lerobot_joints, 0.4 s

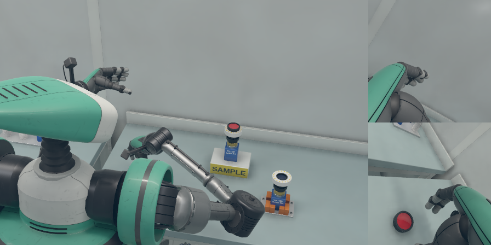R joints 50 43 -56 117 44 -61 18, 485 -43 66, 15 5 -99, 71 69 15, 60, tips 15 9 125, 24 84 126, 6 85 126, -10 40 66, -21 39 59. L joints 35 -1 -19 135 14 -81 87, 483 -13 374, 38 -90 -20, -92 -38 -1, 96, tips 15 12 123, 21 -106 124, 4 -106 125, -13 -107 122, -28 -104 102. Torso joints 268. Base. Camera -754 -450 1126, 81 17 -57, 21 -98 1
{"right_j1.pos": 49.7, "right_j2.pos": 43.3, "right_j3.pos": -55.6, "right_j4.pos": 117.1, "right_j5.pos": 44.2, "right_j6.pos": -60.5, "right_j7.pos": 18.2, "right_grip.pos": 62, "right_thumb_x.pos": 15.2, "right_thumb_y.pos": 9.3, "right_thumb_z.pos": 124.6, "right_index_x.pos": 23.5, "right_index_y.pos": 84.0, "right_index_z.pos": 125.6, "right_middle_x.pos": 6.3, "right_middle_y.pos": 84.5, "right_middle_z.pos": 125.6, "right_ring_x.pos": -9.6, "right_ring_y.pos": 40.2, "right_ring_z.pos": 65.9, "right_little_x.pos": -21.1, "right_little_y.pos": 39.2, "right_little_z.pos": 59.4, "left_j1.pos": 35.1, "left_j2.pos": -1.4, "left_j3.pos": -19.2, "left_j4.pos": 134.6, "left_j5.pos": 13.5, "left_j6.pos": -80.7, "left_j7.pos": 86.7, "left_grip.pos": 100, "left_thumb_x.pos": 15.0, "left_thumb_y.pos": 12.0, "left_thumb_z.pos": 123.1, "left_index_x.pos": 21.1, "left_index_y.pos": -105.6, "left_index_z.pos": 124.2, "left_middle_x.pos": 4.0, "left_middle_y.pos": -106.2, "left_middle_z.pos": 125.3, "left_ring_x.pos": -12.6, "left_ring_y.pos": -106.9, "left_ring_z.pos": 121.5, "left_little_x.pos": -28.1, "left_little_y.pos": -104.4, "left_little_z.pos": 102.2, "t1.pos": 267.8, "forward.pos": 0.0, "left.pos": 0.0, "turn_left.pos": 0.0}

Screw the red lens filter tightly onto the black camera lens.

{"right_j1.pos": 54.2, "right_j2.pos": 34.0, "right_j3.pos": -58.8, "right_j4.pos": 107.0, "right_j5.pos": 49.0, "right_j6.pos": -68.0, "right_j7.pos": 15.9, "right_grip.pos": 63, "right_thumb_x.pos": 15.1, "right_thumb_y.pos": 9.2, "right_thumb_z.pos": 124.6, "right_index_x.pos": 23.5, "right_index_y.pos": 84.7, "right_index_z.pos": 125.6, "right_middle_x.pos": 6.3, "right_middle_y.pos": 84.7, "right_middle_z.pos": 125.6, "right_ring_x.pos": -9.6, "right_ring_y.pos": 40.2, "right_ring_z.pos": 66.0, "right_little_x.pos": -20.9, "right_little_y.pos": 39.2, "right_little_z.pos": 59.4, "left_j1.pos": 35.1, "left_j2.pos": -1.4, "left_j3.pos": -19.3, "left_j4.pos": 134.6, "left_j5.pos": 13.6, "left_j6.pos": -80.7, "left_j7.pos": 86.7, "left_grip.pos": 100, "left_thumb_x.pos": 15.0, "left_thumb_y.pos": 12.0, "left_thumb_z.pos": 123.1, "left_index_x.pos": 21.1, "left_index_y.pos": -105.6, "left_index_z.pos": 124.2, "left_middle_x.pos": 4.0, "left_middle_y.pos": -106.2, "left_middle_z.pos": 125.3, "left_ring_x.pos": -12.6, "left_ring_y.pos": -106.9, "left_ring_z.pos": 121.5, "left_little_x.pos": -28.1, "left_little_y.pos": -104.4, "left_little_z.pos": 102.2, "t1.pos": 267.8, "forward.pos": 0.0, "left.pos": 0.1, "turn_left.pos": 0.0}
